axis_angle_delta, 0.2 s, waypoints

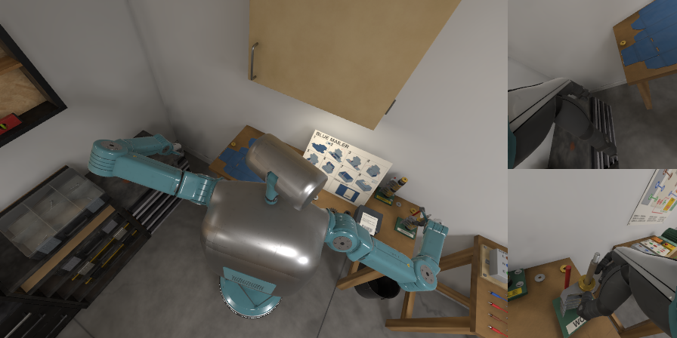R 388 -725 113, 41 16 -90, 36 -93 0, 27, tips 16 18 107, 16 76 108, 7 43 74. L 286 526 192, -17 -4 -98, -95 -26 17, 96, tips 15 12 123, 21 -106 124, 4 -106 125. Base. Camera -275 -22 1149, 55 14 -82, 30 -95 4

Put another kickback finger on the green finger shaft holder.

right position: -2.3 0.2 0.4; rotation: -0.01 -0.01 -1.00 2.5; gripper: 2.7; thumb: 0.0 0.0 0.0; index: 0.0 0.0 -0.1; middle: 0.0 0.0 0.0
left position: 0.0 0.0 0.0
